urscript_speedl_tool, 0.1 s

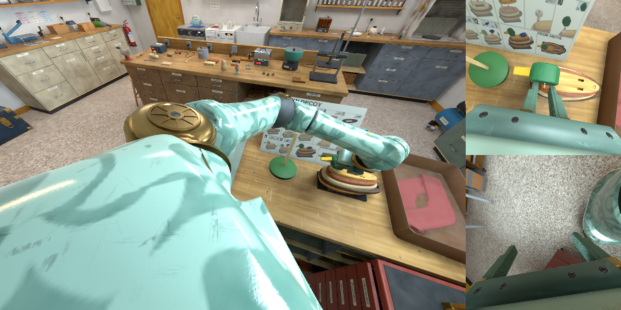R 105 748 -403, -25 89 -38, -25 31 92, 110. L 420 472 366, 17 86 47, 93 1 -36, 21. Base. Head 69 48. Camera 1483, 0 75 66, 100 0 0

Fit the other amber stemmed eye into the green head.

speedl(in_tool([0.000, 0.000, 0.000, 0.00, 0.00, 0.00]), a=5) # right
rq_move(0) # right
speedl(in_tool([-0.048, -0.016, -0.064, 0.00, 0.00, 0.00]), a=5) # left
rq_move(207) # left
set_base([0.000, 0.000, 0.00])
set_head([0.00, 0.00])
